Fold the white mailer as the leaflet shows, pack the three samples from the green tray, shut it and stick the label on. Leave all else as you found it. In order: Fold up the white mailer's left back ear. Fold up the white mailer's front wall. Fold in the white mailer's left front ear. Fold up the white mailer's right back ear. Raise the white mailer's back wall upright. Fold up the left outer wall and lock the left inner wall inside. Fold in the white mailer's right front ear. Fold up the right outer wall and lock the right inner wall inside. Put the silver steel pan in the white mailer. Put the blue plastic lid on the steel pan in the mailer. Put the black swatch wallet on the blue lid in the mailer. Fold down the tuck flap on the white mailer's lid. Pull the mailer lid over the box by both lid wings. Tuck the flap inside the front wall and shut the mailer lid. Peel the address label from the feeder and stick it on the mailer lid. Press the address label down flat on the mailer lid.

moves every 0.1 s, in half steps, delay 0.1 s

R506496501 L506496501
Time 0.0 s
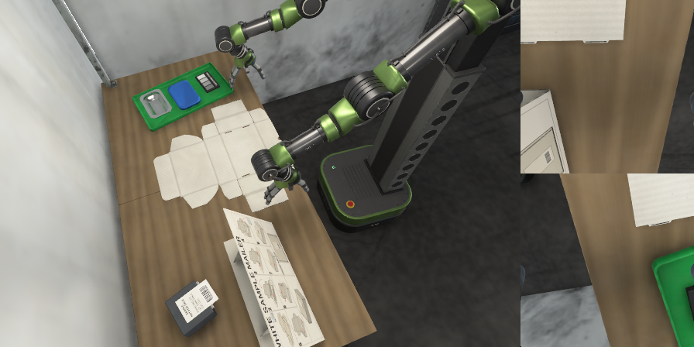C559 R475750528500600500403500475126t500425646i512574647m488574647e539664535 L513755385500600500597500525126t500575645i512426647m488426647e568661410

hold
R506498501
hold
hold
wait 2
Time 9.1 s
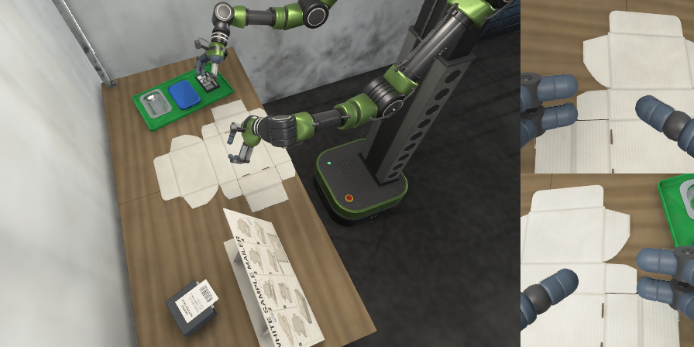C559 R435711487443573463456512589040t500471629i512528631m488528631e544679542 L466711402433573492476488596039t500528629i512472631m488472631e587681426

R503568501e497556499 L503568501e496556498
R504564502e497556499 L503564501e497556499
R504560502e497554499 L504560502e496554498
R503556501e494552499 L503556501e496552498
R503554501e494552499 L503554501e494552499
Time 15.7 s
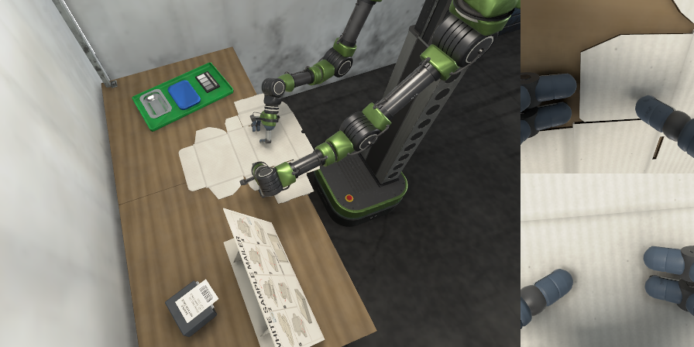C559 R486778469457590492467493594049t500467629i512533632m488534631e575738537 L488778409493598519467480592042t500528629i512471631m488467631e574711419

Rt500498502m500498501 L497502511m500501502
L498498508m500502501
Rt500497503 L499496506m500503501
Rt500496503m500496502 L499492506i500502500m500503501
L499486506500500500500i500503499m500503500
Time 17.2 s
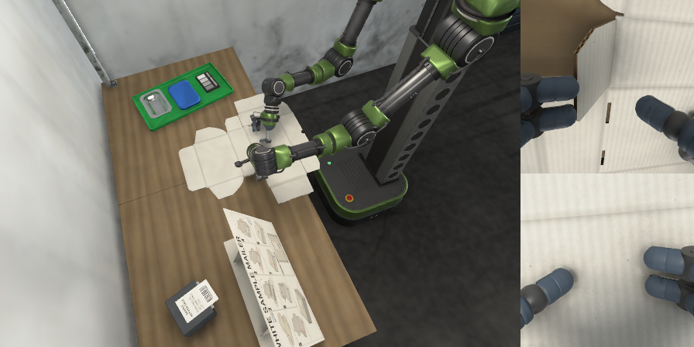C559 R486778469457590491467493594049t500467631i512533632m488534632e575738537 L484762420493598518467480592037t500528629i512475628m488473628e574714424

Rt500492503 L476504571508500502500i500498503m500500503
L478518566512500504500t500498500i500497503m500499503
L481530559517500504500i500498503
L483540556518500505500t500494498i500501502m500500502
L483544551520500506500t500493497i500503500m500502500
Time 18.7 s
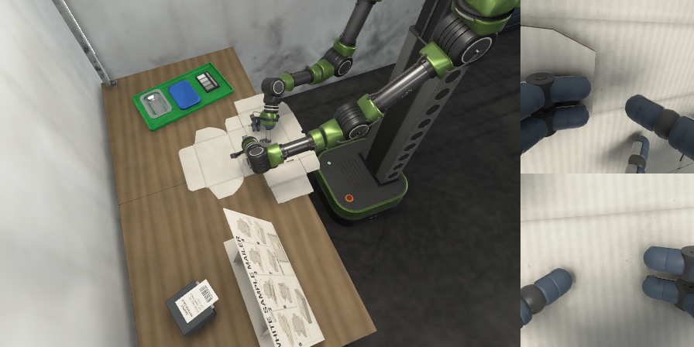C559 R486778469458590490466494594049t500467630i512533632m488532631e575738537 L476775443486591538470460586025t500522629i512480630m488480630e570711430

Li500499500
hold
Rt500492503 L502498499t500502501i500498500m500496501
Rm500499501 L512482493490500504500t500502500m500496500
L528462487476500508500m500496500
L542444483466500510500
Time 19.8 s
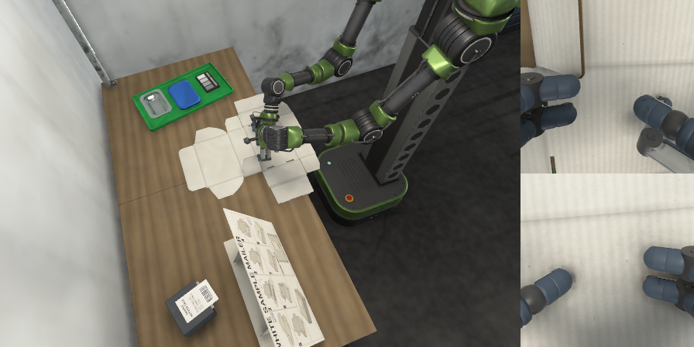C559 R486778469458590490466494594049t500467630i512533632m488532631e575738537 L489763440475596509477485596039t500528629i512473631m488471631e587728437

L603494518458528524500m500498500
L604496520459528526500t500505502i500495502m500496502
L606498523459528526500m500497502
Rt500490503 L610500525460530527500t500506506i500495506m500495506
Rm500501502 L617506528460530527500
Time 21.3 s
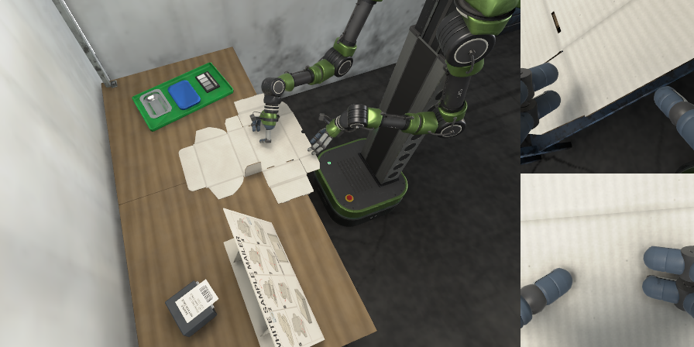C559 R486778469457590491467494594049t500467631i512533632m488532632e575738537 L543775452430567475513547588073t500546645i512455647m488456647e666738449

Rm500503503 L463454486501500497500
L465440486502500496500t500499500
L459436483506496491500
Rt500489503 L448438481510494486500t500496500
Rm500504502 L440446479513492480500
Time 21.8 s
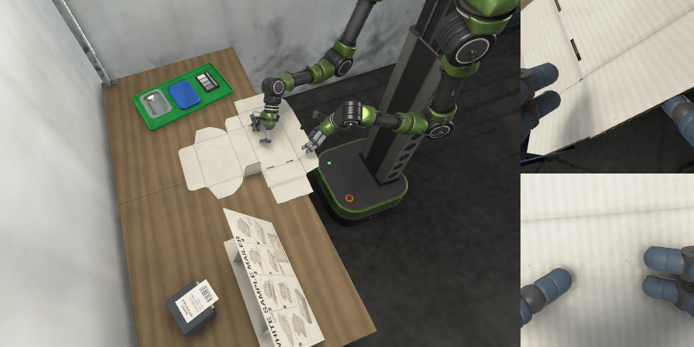C559 R486778469457590491467494594049t500466631i512533632m488532632e575738537 L537767450432569476515545588076t500548645i512455647m488456647e657741450

L435456475517490478500t500495501
Rt500489503 L430468471518486477500
L426480469521484477500t500495501
L425496467521482477500t500495500
Rm500505502 L427510466521478477500t500495500
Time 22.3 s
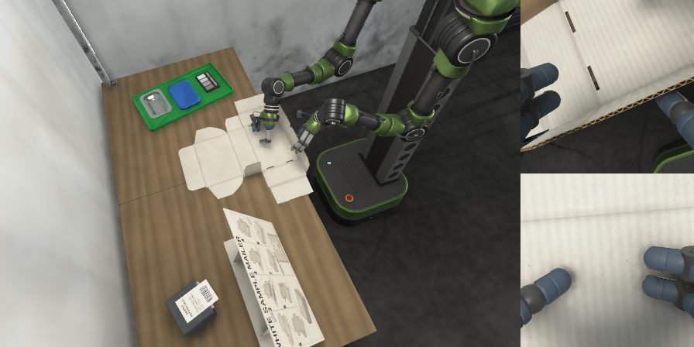C559 R486778469457590490467494594049t500466631i512533632m488532632e575738537 L525760445445581481514532594074t500547646i512455647m488456647e634743449

L430524468519478478500t500495500
L434536470517478482500
L447536476513484487500
Rm500506502 L466528484t500495500
L498506497498498504500
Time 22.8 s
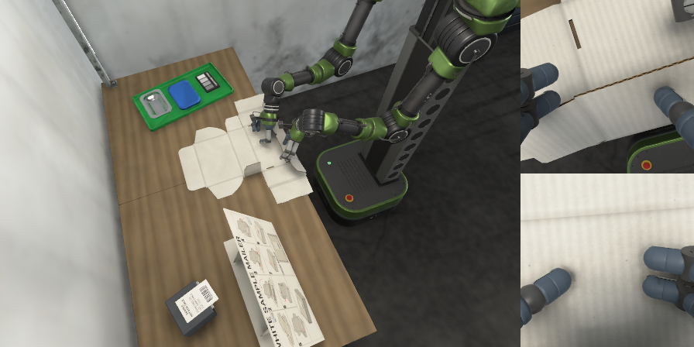C559 R485778469457590490467494594050t500465631i512533632m488532632e575738537 L513764440458590486506518598072t500545645i512455647m488456647e616740446

Rt500490502 L535482514487510513500
L566474527476518522500
L594478538470522528500
L603488525473518529500t500499500
Rt500491503 L598500498483510522500t500501500
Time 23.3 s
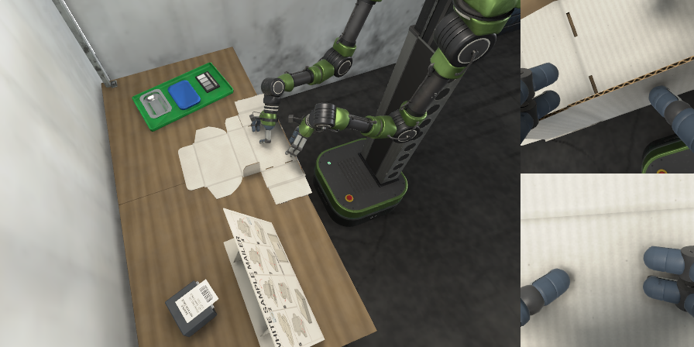C559 R485778468458590490467495594051t500465630i512533632m488533631e575738537 L522762444447583481513530595069t500541646i512455647m488456647e626742448

Rm500506503 L585508458495500510500t500503500
L573512424509490499500
L564516403518480491500t500503500
Rt500492503 L559522395526470489500
L562538400534458486500
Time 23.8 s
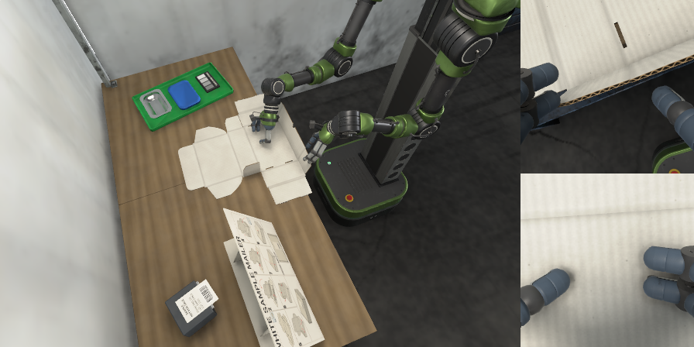C559 R485778468457590491467494594051t500465630i512533632m488533631e575738537 L538763433444580480508529595072t500544646i512455647m488456647e645743452

Rt500492504m500506504 L564554410542444483500
L556554432538446486500
L536538459527462490500
hold
Rt500492503
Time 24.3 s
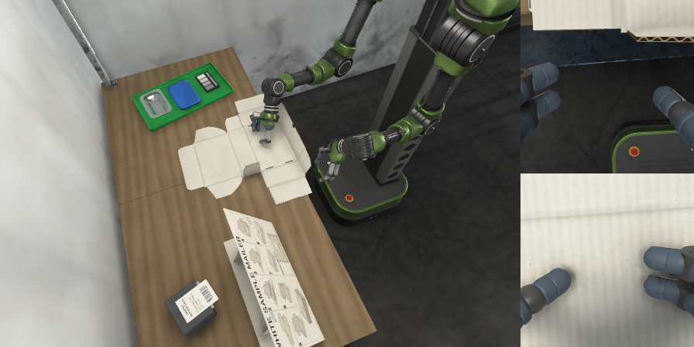C559 R485778468457590491467494594050t500466631i512533632m488533632e575738537 L549772419456589485480507598072t500545646i512455647m488456647e646742455

L502502499
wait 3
L498500501
L496502500
hold
Rm500505503
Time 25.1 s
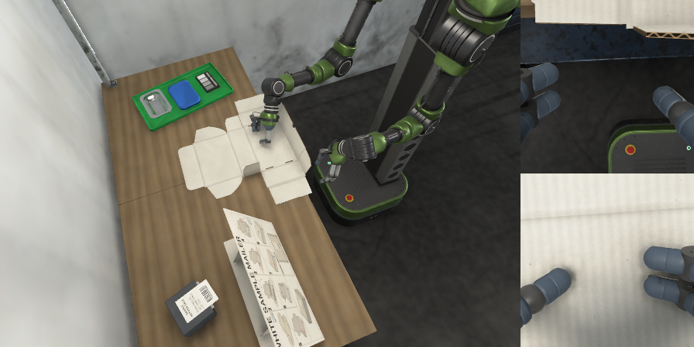C559 R485778468457590491467494594050t500466631i512533632m488533632e575738537 L549772418457589485478506597072t500545646i512455647m488456647e647742456

hold
Rt500492502
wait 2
Rt500493502 L478498491500502500500
L456498483500504500500
L433496476501504497500
Rm500505502 L422494473501502494500
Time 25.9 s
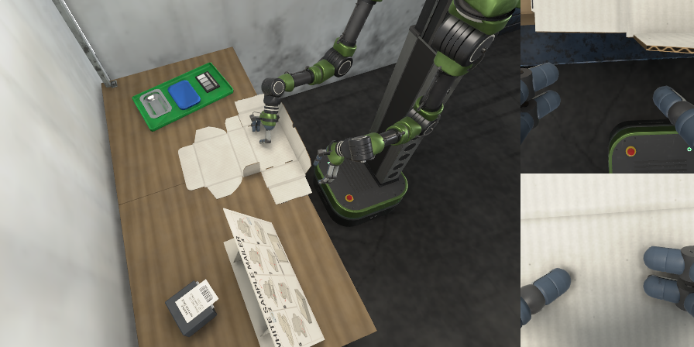C559 R485778468457590491467494594050t500466631i512533632m488533632e575738537 L546772417457589485479506598072t500545646i512455647m488456647e644743454

L416490479502502492500
L414484488504500488500
L418480504505500485500
Rm500505503 L420476519505500482500
L427478539504502481500
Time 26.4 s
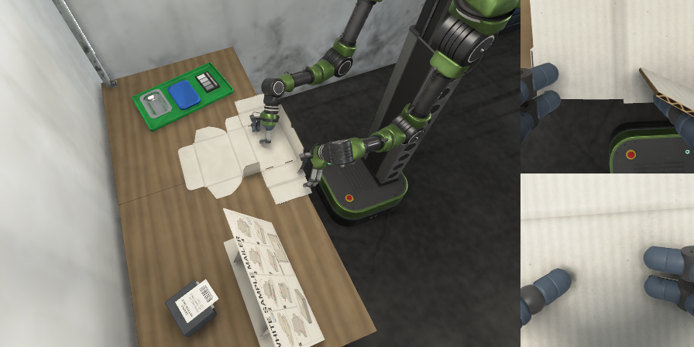C559 R485778468457590491467494594050t500466630i512533632m488533631e575738537 L531770414463592488480505598072t500545646i512455647m488456647e627742444

Rt500493503 L437480554506502480500t500501500
L453486568506500480500
Rm500504503 L468492577507500477500
L487502581508500476500
L502510582508500476500
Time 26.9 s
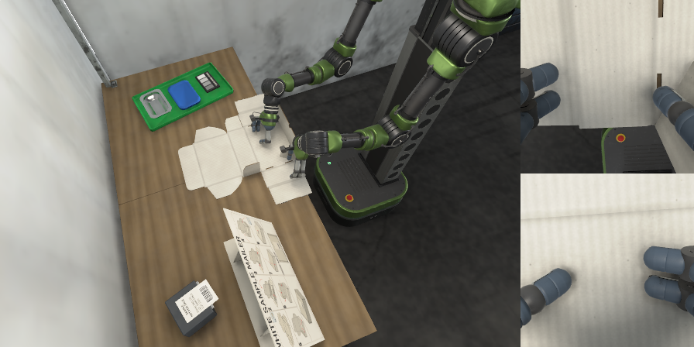C559 R485778468457590491467494594050t500466630i512533632m488534631e575738537 L519767424476597492482504598072t500545646i512455647m488456647e613739440

L517520576507500477500t500501500
L526524564507500481500
L510510520503500493500
R503516505 L487492468498500508500t500502500
R494470506 L478480427494500520500
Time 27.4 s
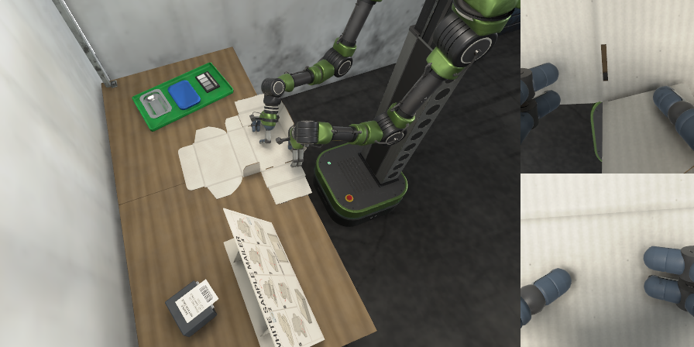C559 R485778468457590491467494594050t500466631i512533632m488533631e575738537 L522770437489599496482502598073t500545646i512455647m488456647e611739443

R481422512504498495500t500497502m500502502 L482478407491498527500t500498497i500503497m500503497
R447406543498498478500t500506498i500496499m500495498 L488472425494488528500t500492500i500506500m500506500
R418418580491498456500t500516494i500492498m500489496 L490466454496478528500t500482498i500513499m500513499
R396450613485498439500t500505497i500497499m500496497 L486458490499476524500t500474494i500519497m500519496
R386472626482498433500t500503498i500497499m500497498 L479452511499480517500t500476493i500519496m500518495
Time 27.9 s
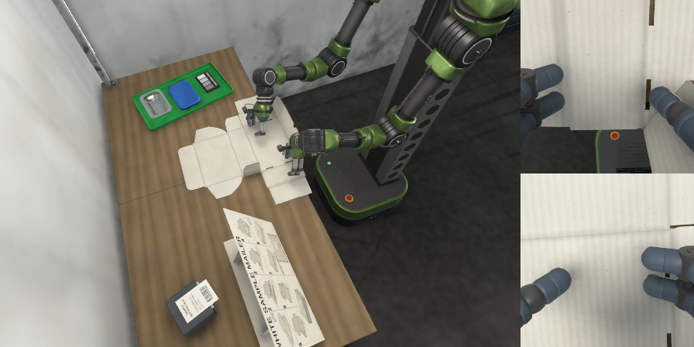C559 R479767473467594490466498594044t500469630i512530631m488531632e566734535 L518765423474596492477502597060t500539645i512461646m488461646e613739440

R391500623483498440500t500499501i500501500m500499500 L472446527499488510500t500511497i500493496m500493496
R404524610486498452500t500500501i500499500m500499500 L468446539t500516495i500489494m500489494
R439528576493500469500i500500501 L465454553t500516495i500489494m500489494
R470518542i500500501 L462468567t500504493i500498493m500498493
Ri500501500 L456490584t500498493i500502493m500502493
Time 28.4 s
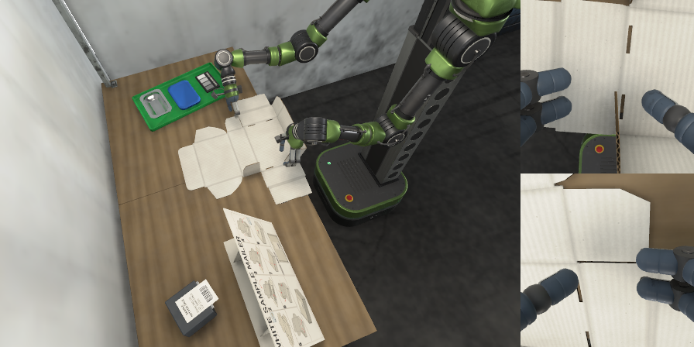C559 R459768495504598480468520593040t500471630i512528631m488528630e536716540 L512756428468594489468501595053t500536637i512465638m488465638e611739441

Ri500500499 L454510593499500503500t500496495i500504494m500504495
L456544589495500503500t500495497i500504496m500504497
L464572574489500505500t500495499i500504499m500505499
L476596553487500506500t500496498i500502499m500502499
L488606534485502507500t500489495i500508497m500508497
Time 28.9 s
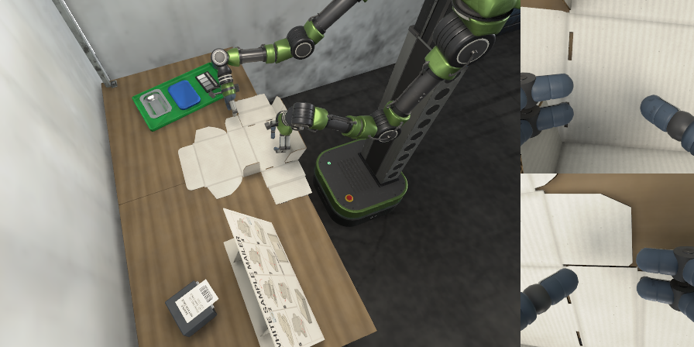C559 R458769497507598480469521593040t500471630i512528630m488528630e534714541 L503759444467593486468503595045t500531630i512470631m488470631e607738446

L498596515487502506500t500497499i500502499m500502499
L501576506t500501501i500500501m500500501
L501560502
L501548502i500499501
L503532501
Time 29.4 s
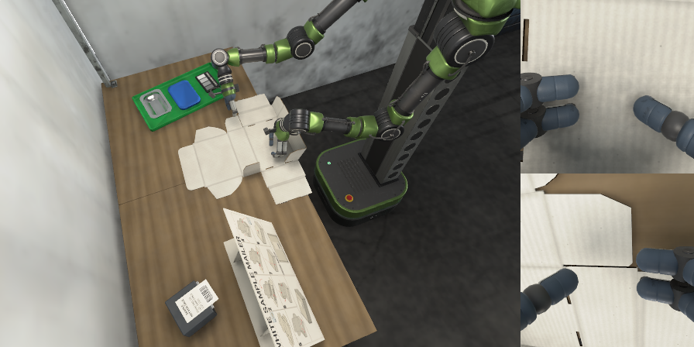C559 R458769497507598480469521593040t500471630i512528630m488528630e534714541 L501777448464591479469509594038t500527629i512472631m488473631e611739448

Lt500502502
Lt500503503
Lt500504503
hold
Lt500505504
Lt500506504m500501502
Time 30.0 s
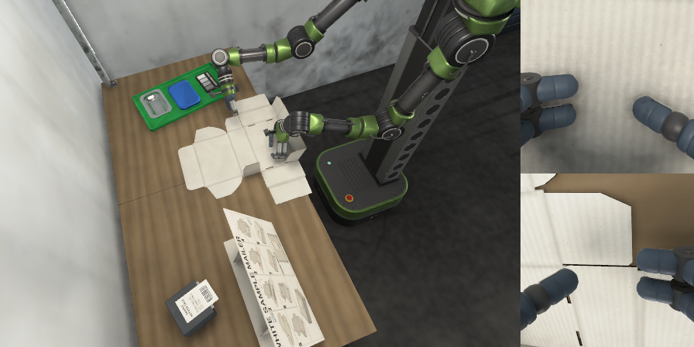C559 R458769497507598480469521593040t500471630i512528630m488528630e534714541 L500778449463591480469508595037t500526628i512472631m488471630e612739448

Lm500502502
Lt500507504
R499500498 Lt500507505
Lt500508505
Lm500501502
Lt500508505m500501502
Lt500509505
hold
Lt500510505
R498510501
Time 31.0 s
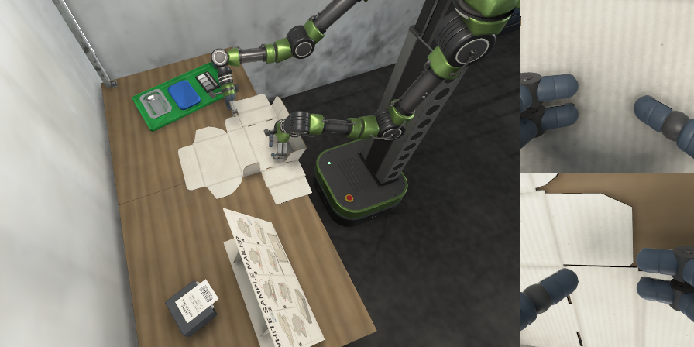C559 R458769497506598480469521593040t500471630i512528630m488528630e533714541 L501778448463591480469508595038t500527629i512472631m488473630e612739448

R498530501 Lt500510505
R497544502 Lm500500502
R497548499 Lt500511505
R497540499 L503524501
R498534497
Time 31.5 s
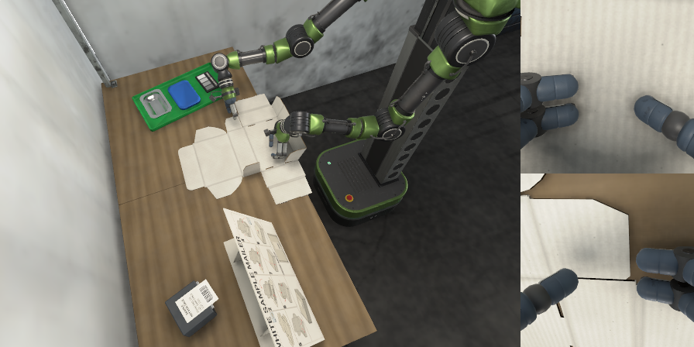C559 R458775497507598480469521593040t500471630i512528630m488528630e532712541 L501778448463591480469508595038t500527629i512472631m488473631e612739448

R499524494 Lt500512505m500499502
R501514490
R503506486
R505504482 Lt500513506
R505500485
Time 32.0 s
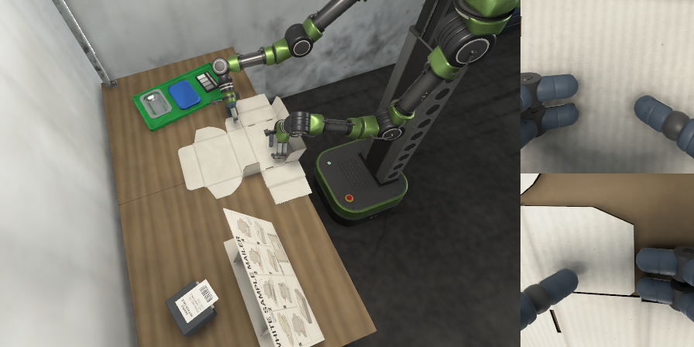C559 R458779495506598480469521593040t500471630i512528630m488528630e531711540 L501778448463591480469508595038t500527629i512472631m488473631e612739448

R503496489
R503494493i500499500 Lt500514506m500498502
R501492494i500498500m500498500
R501490494
R501486494i500497500m500497500 Lt500515506
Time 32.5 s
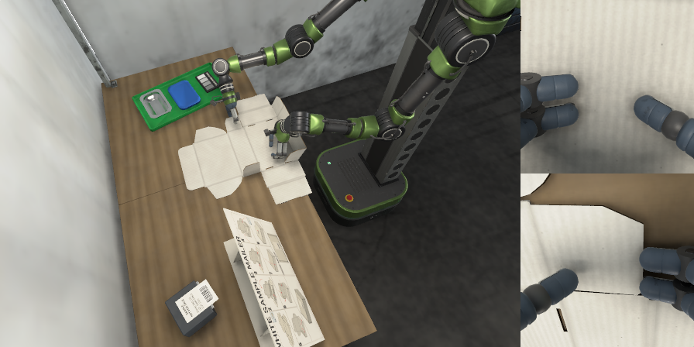C559 R458778494506598480469521593042t500471630i512530631m488530631e532712539 L501778448463591481469508595038t500527629i512472631m488473631e612739448

R503482493
R502478492i500496499m500496499
R505468485i500495499m500495499 Lt500516505m500498501
R507456477
R512448466i500494498m500494498 Lt500517505
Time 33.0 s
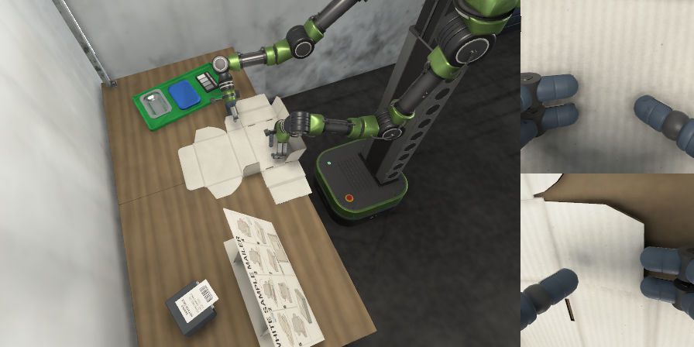C559 R458773493506598481469520593043t500471630i512530631m488531632e533712539 L501778448463591481469508595038t500527629i512472631m488473631e612739448

R515446455m500493498
R520452445i500493498 Lm500497502
R522460437m500493499 Lt500518506
R523472431i500494499m500493499
R524484429496500498500i500495500
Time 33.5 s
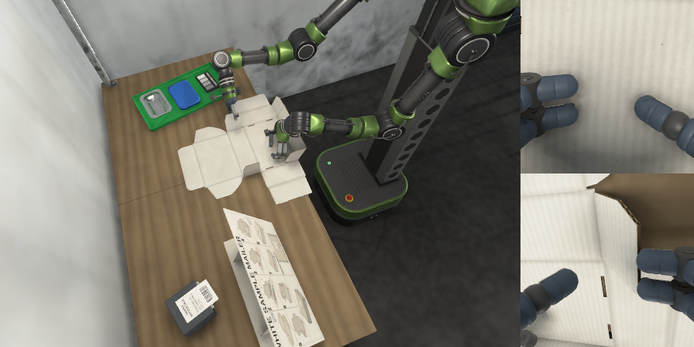C559 R461762485506598481469520593039t500471630i512526629m488527629e535714536 L501778448463591481469507595038t500528629i512472631m488473631e612739448

R524498429493500497500t500501500i500499502m500499502 Lt500518505m500497501
R524510433490500495500i500502503m500502503 Lt500518505
R520522438485500495500t500502499i500502503m500502503
R519534443482500495500t500504498i500501502m500501502
R517544449481500493500t500508497i500498501m500498501
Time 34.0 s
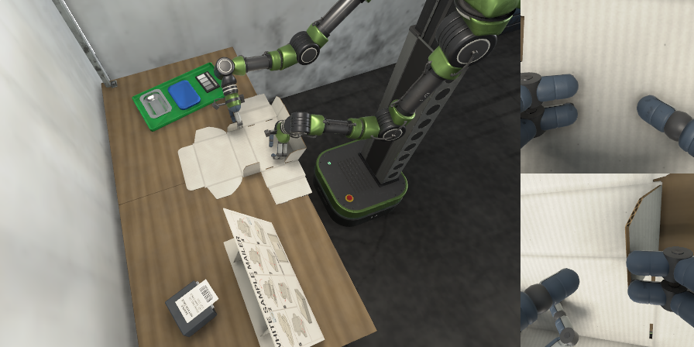C559 R465762471508597476470525592033t500472629i512522629m488522629e536714531 L501778448463591481469507595040t500530629i512472631m488472631e612739448

R515546453480500494500t500506498i500497500m500497500
R513548461480500494500t500502500i500498500m500498500
R512554466481500496500t500501500i500498500m500498500
R505534485489500497500t500500501i500499500m500499500
R496492509503500501500t500499501i500501501m500501501
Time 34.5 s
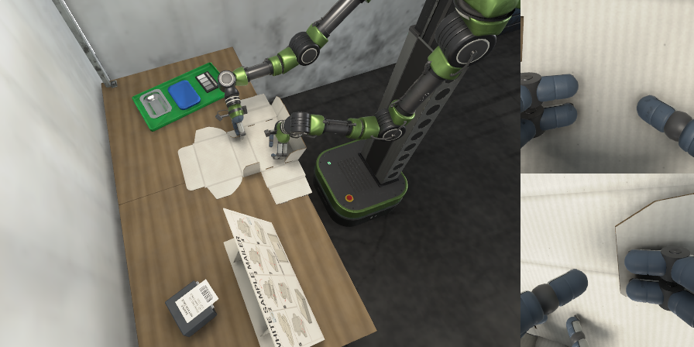C559 R468771463512593464471538588025t500478627i512520629m488520629e536713529 L501778448463591481469507595040t500529629i512472631m488472631e612739448

R488454534515500505500t500495502i500506501m500506501
R482436554524500508500t500494501i500508501m500508501
R477456576532500510500t500498501i500503501m500503501 Lt500516506
R468494600545500515500
R469520597545500515500
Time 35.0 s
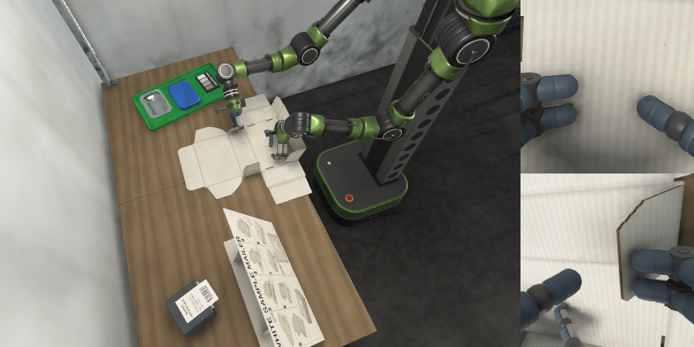C559 R466764471507597476469525592034t500474629i512525631m488525630e537714530 L501778448463591481469507595040t500529629i512472631m488472631e612739448

R477522569532500510500 Lm500499501
hold
hold
Lt500517506
hold
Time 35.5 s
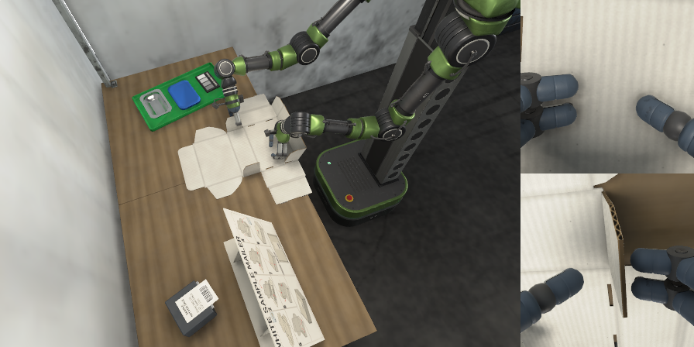C559 R462767482502600493468507595032t500475629i512524631m488524631e537714532 L501778448463591481469507595040t500529629i512472631m488471631e612739448

R500502500
Lm500500501
hold
R498504501
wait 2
Lm500500501
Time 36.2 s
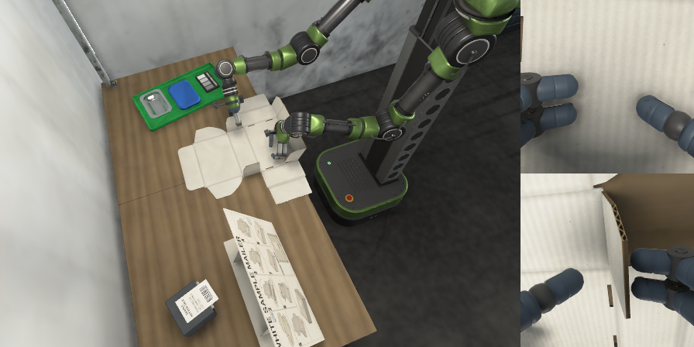C559 R462768482502600493468507595032t500475629i512524631m488524631e537714531 L501778448463591481469507595040t500529629i512472631m488471631e612739448

hold
Lm500501501
hold
Rt500503500i500497500m500497500
Rt500504498i500497499m500497499
R498504501t500502500i500498500m500498500
Rt500505498i500496499m500496499
Rt500502501i500497500m500497500
Rt500503499i500497499m500497499
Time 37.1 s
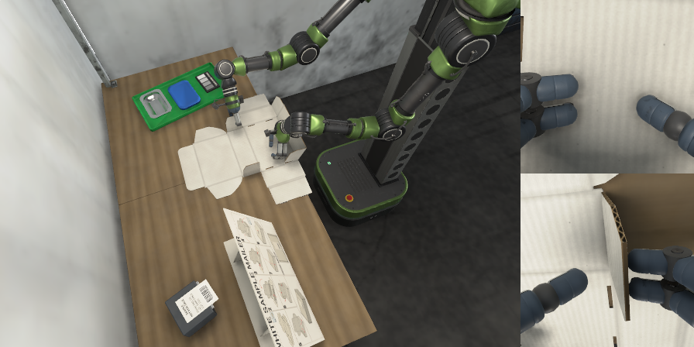C559 R462768482502600493468507595026t500478629i512521630m488521630e536714531 L501778448463591481469507595040t500529630i512472631m488472631e612739448

Rt500508496i500493497m500493497
Rt500502500i500498500m500498500
Rt500505498i500496499m500496499
R501502502t500498502i500501501m500501501
Rt500504499i500497499m500497499
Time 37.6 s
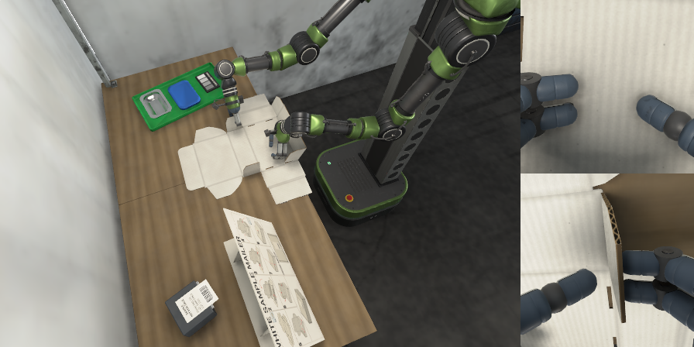C559 R462768482502600493468507595015t500484627i512516629m488516629e536714531 L501778448463591481469507595040t500529630i512472631m488472631e612739448

R501504502t500498502i500501501m500501501 Lm500501500
Rt500505498i500496499m500496499
Rt500500503i500499502m500499502
R498502501t500504498i500497499m500497499
Rt500499502i500500501m500500501 Lm500501500
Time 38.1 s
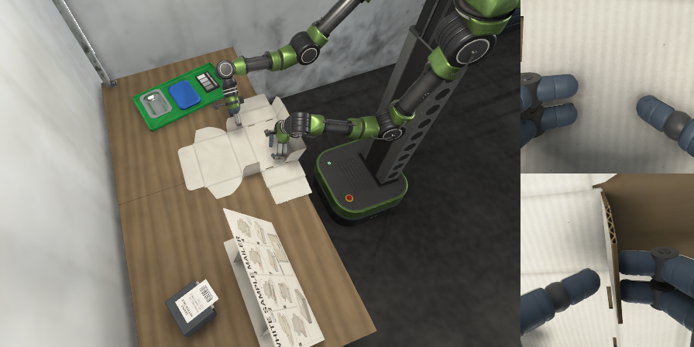C559 R462768482502600493468507595009t500487627i512513629m488513629e537714532 L501778448463591481469507595040t500529630i512472631m488472631e612739448

Rt500503498i500497499m500497499
Rt500501502i500498501m500498501
R498502501t500503499i500497499m500497499
Rt500509495i500493497m500493497
Rt500501500i500499500m500499500
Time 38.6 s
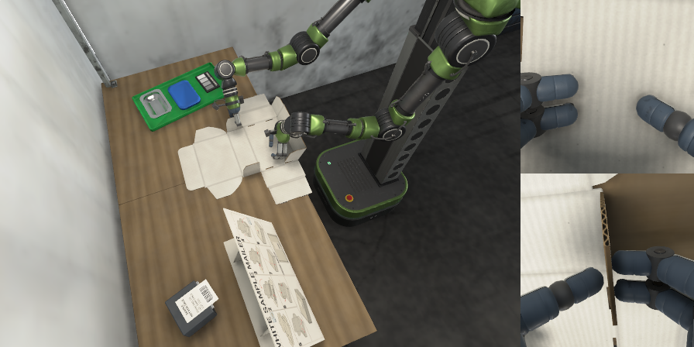C559 R462768482502600493468507595005t500489628i512511630m488511630e537714531 L501778448463591481469507595040t500529630i512472631m488472631e612739448

Rt500504498i500496499m500496499
R500502500t500509494i500492496m500492496
Rt500514490i500488493m500488493 Lt500516506
hold
Rt500513491i500488494m500488494
R502500499501500502500
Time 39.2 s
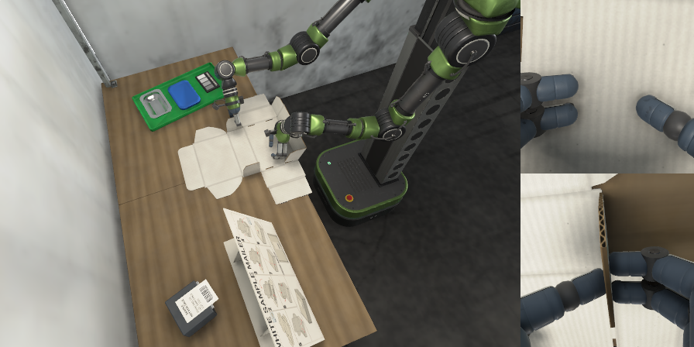C559 R462769482502600493468507595000t500494626i512508629m488508628e537714531 L501778448463591481469507595040t500529630i512472631m488472631e612739448

R511498498506502510500
R522494498514504522500i500488493m500488493
R534494498517506532500 Lt500517506
R541494498519510538500
R545498496519514538500 Lm500501500
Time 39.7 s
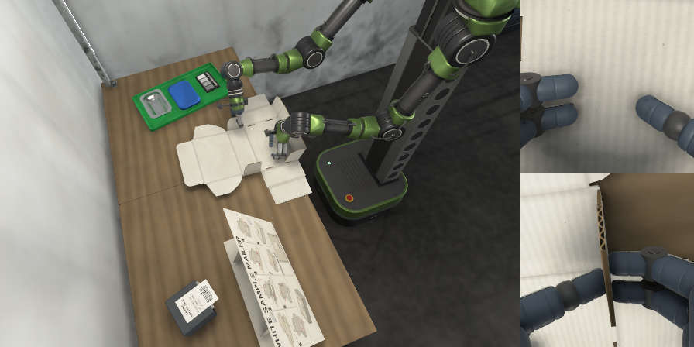C559 R464768482489599500470497595000t500494626i512508629m488508629e543720531 L501778448463591481469507595039t500529630i512472631m488472631e612739448

R546502497517520539500
R547506496514524538500 Lm500501500
R547510496511528536500
R545514496505532535500
R542518495501534535500m500486490
